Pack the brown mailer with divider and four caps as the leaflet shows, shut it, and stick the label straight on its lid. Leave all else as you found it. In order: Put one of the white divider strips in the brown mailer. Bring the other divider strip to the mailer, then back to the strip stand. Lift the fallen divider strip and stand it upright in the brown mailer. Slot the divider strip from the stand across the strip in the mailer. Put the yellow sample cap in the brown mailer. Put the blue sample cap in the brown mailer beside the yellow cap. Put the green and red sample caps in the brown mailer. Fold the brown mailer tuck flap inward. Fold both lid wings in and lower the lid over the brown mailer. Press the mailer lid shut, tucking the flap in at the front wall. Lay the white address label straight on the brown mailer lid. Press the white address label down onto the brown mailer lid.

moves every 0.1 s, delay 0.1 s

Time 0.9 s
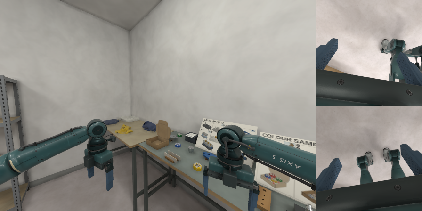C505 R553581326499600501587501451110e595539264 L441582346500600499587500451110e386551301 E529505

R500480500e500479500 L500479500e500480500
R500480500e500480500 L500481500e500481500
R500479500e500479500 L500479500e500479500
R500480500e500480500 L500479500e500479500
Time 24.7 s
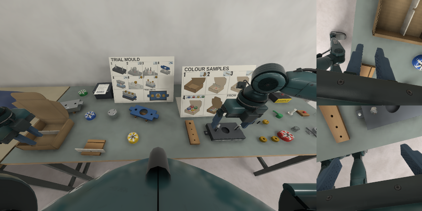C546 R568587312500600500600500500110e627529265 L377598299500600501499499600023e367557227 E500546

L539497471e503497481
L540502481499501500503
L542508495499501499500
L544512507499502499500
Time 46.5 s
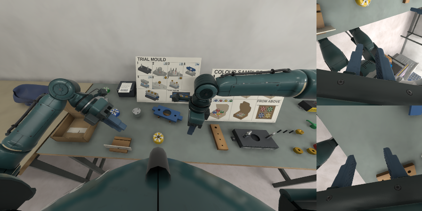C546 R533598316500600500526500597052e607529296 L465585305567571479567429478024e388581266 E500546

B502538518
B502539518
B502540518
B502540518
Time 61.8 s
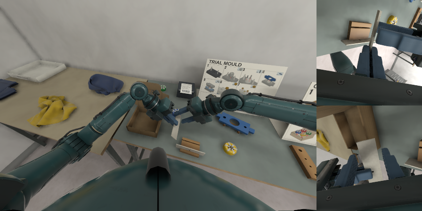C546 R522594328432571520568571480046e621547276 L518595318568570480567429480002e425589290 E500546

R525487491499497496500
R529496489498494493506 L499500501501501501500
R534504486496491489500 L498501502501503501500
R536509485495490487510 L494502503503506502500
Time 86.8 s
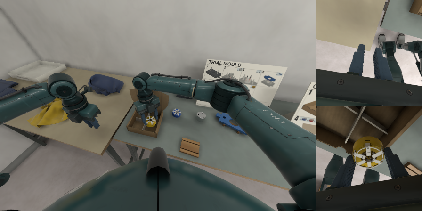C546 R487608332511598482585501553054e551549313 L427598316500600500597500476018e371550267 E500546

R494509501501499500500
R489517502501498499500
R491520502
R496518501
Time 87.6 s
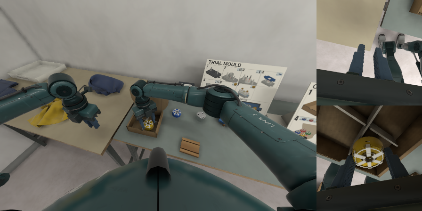C546 R484618333511598483583501555055e546554311 L427598317500600500597500476018e371550267 E500546

hold
hold
hold
hold
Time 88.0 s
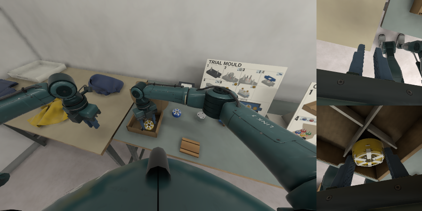C546 R484620333512598483584500555055e546555311 L427598316500600500597500476018e371550267 E500546

R501501499
R502503498
R502504498
R501505500
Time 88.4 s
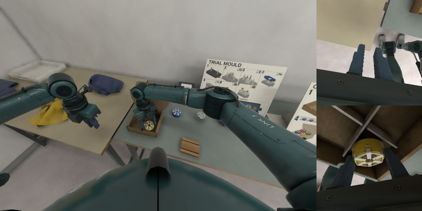C546 R485620332512598483584499555055e546555311 L427598316500600500597500476018e371550267 E500546

R500506501
R500506501
R500506500
R500506500
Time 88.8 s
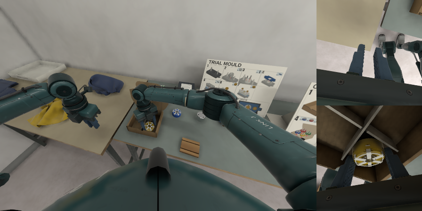C546 R485623333512598483584499555055e546556311 L427598316500600500597500476018e371550267 E500546

R500506501
R500506501
R500506501
R501506500
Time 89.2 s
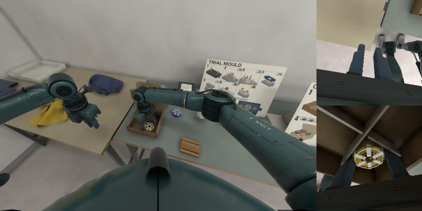C546 R485625333512598483584499555055e545557310 L427598316500600500597500476018e371550267 E500546

R500500500
hold
hold
hold
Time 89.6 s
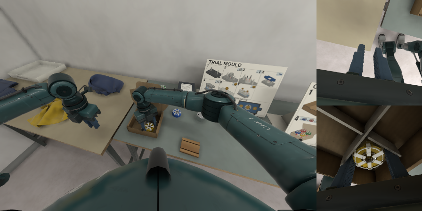C546 R485625333512598483584499555055e545558310 L427598316500600500597500476018e371550267 E500546

hold
hold
R500500500500500500510
R500500499500500500506
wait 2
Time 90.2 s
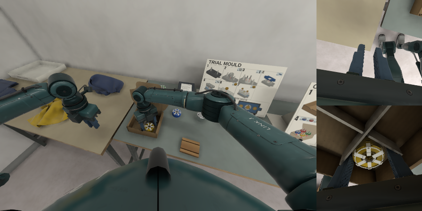C546 R485625333512598483584500555061e545558310 L427598316500600500597500476018e371550267 E500546

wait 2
R500499500
R500490501
R499480502
R498474502
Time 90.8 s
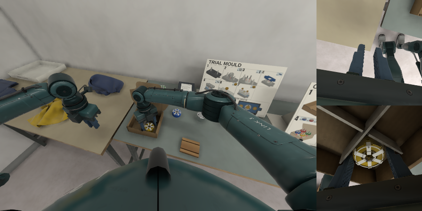C546 R485624333512598483584500555061e546557310 L427598316500600500597500476018e371550267 E500546

R498473500500501500503
R506471497500502500500
R517471491500503500504
R530478484500506500500
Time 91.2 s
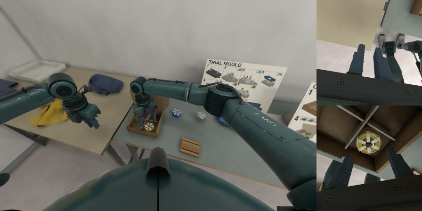C546 R485612333511598483584500554064e548552312 L427598316500600500597500476018e371550267 E500546

R538487478499508500503e547495500
R543491476499508500500
R544492475499508500504
R544492475499509500500
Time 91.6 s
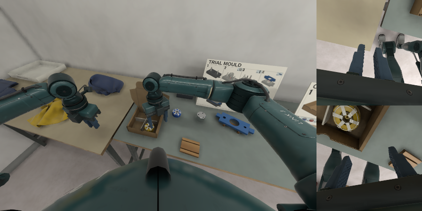C546 R500605325509598482589500545069e567549312 L427598316500600500597499476018e371550267 E500546

R543492475499509500503
R544492475499509500500
R543492475499509500504
R543492475499509500500
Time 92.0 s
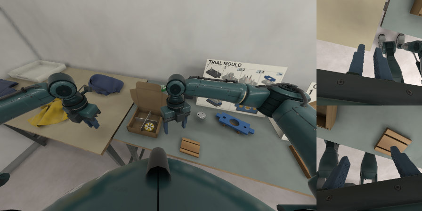C546 R519601315506598481594500533076e588549305 L427598316500600500597499476018e371550267 E500546

R541493476499508499500
R528495484499505499500e527493481
hold
hold
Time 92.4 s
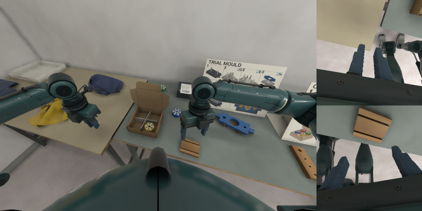C546 R535598306505598480597500523080e604547295 L427598317500600500597500476018e371550267 E500546

hold
hold
B507497500
B518493500
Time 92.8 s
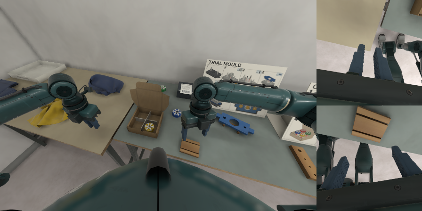C546 R535598305505598480597500523080e605547295 L427598316500600500597500476018e371550267 E500546

B526490500
B524491500
hold
hold
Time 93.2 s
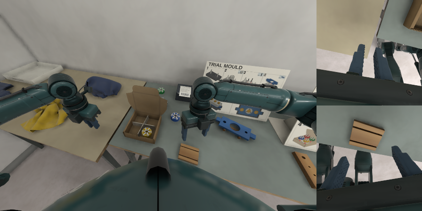C546 R535598305505598479597500523080e604547294 L427598316500600499597500476018e371550266 E500546

hold
hold
hold
hold
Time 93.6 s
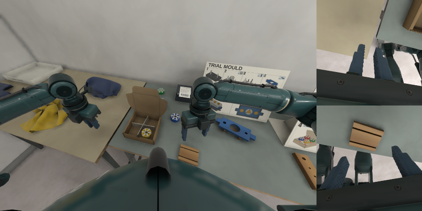C546 R535598306505598480597500523080e605547296 L427598317500600500597500476018e371550267 E500546

hold
hold
R499501503
R496505519
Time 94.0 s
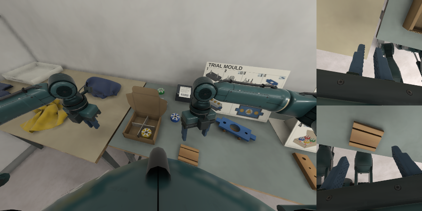C546 R535598305505598480597500523080e605547295 L427598316500600500597500476018e371550267 E500546

R492510537
R490513547
R490514548
R490513547
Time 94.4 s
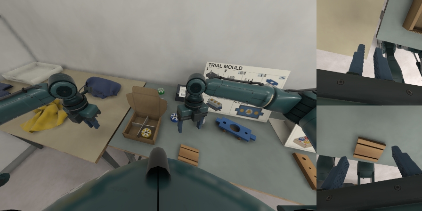C546 R532602318505598479597500523080e599549300 L427598316500600500597500476018e371550267 E500546

R490512546
R490512547
R490513547e466499515
R490513548
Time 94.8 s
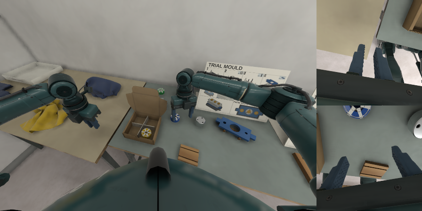C546 R528607338505598479597500523080e587550306 L427598316500600500597500476018e371550267 E500546

R490511545
R494507528
hold
R500500502
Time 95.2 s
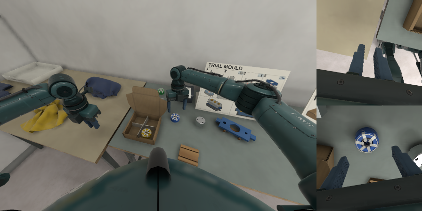C546 R524612355505598479597500523080e572551311 L427599316500600500597500476018e371550267 E500546

hold
R500502500
R499510498
R499519496501500500500
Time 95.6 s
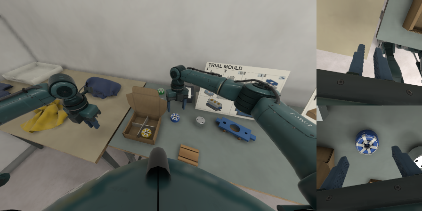C546 R524612355505598480597500523080e572551311 L427598316500600500597500476018e371550267 E500546

R498521495
R499518496
R500516496
R501514497
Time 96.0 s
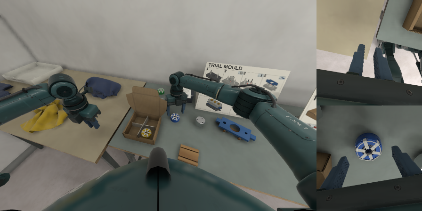C546 R523620354505598480597500523080e571555310 L427598316500600500597500476018e371550267 E500546

R501513497
R500512498
R500508499
R500503499
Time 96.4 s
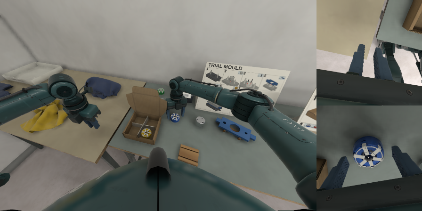C546 R523626352505598480597500523080e571558309 L427598316500600500597500476018e371550267 E500546

hold
R500499500500500500496
hold
R500500500500500500496
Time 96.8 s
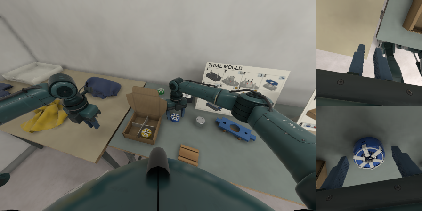C546 R523626352505598480597500523076e571558309 L427598316500600500597500476018e371550267 E500546

R500500500500500500496
hold
R500500500500500500496
hold
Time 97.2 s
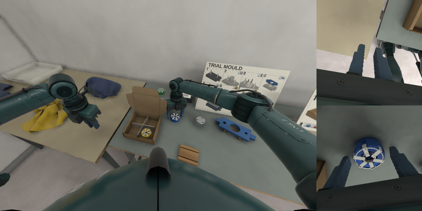C546 R523626352505598480597500523068e571558309 L427598316500600500597500476018e371550267 E500546

R500500500500500500496
hold
R500500500500500500496
hold
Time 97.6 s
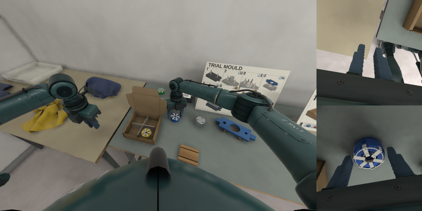C546 R523626352505598480597500523060e571558309 L427598316500600500597500476018e371550267 E500546

R500500500500500500496
hold
R500500500500500500496
hold
R500500500500500500496
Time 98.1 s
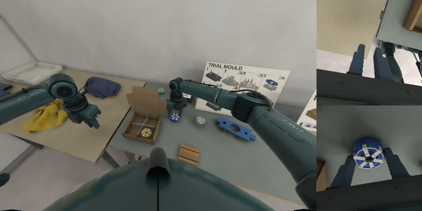C546 R523626352505598480597500523055e571558309 L427598316500600500597500476018e371550267 E500546

hold
R500500500500500500496
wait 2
R500486500 L485500500
R500472500e507484503 L471500500
R499466498 L464500499
R500470494500501500500 L467500499
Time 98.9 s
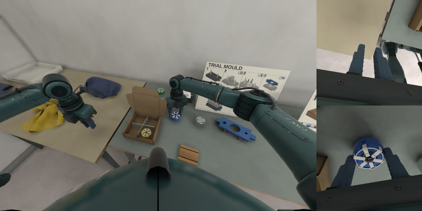C546 R523621352504598481597500523054e573555309 L421598317500600500597500476018e369548262 E500546

R500478488500508500500 L479499500
R500485481499515500500
R499490475499518500500 L500500500
R499492472500519500500
